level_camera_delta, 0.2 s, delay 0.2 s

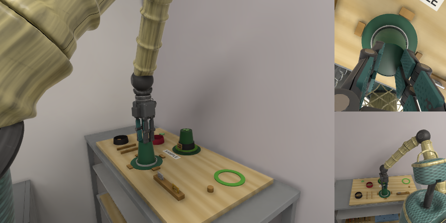R -99 279 775, 0 100 0, 71 0 -71, 29. Base. Camera 411, -1 22 97, 100 3 0

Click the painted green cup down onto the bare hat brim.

R500512500500500500500 B500500500
